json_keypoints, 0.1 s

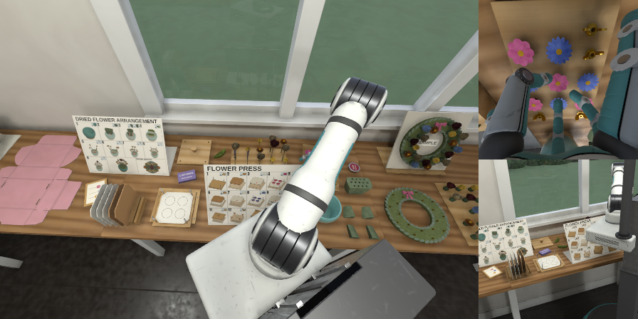R 313 -545 56, 1 0 -100, -99 16 -1, 42, tips 0 -29 147, 113 -36 129, 17 23 147, -17 23 146, -113 -36 129. Base. Camera 3 146 943, 49 -30 -82, -52 -86 0
{"arm": {"points": [312.1, -544.4, 176.2, 343.3, -549.3, 56.3, 282.3, -539.7, 56.0], "thumb": [0.0, -29.1, 146.6], "index": [113.1, -36.4, 128.7], "middle": [17.0, 23.1, 146.7], "ring": [-17.0, 23.4, 146.4], "little": [-112.6, -36.5, 129.0]}, "base": [0.0, 0.0, 0.000]}

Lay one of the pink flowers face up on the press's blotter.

{"arm": {"points": [311.0, -540.7, 163.0, 342.0, -545.6, 43.2, 281.1, -536.0, 42.9], "thumb": [0.0, -28.5, 146.9], "index": [112.7, -36.3, 129.0], "middle": [17.0, 23.3, 146.6], "ring": [-17.0, 23.5, 146.4], "little": [-112.2, -36.9, 129.2]}, "base": [0.0, -0.1, 0.000]}
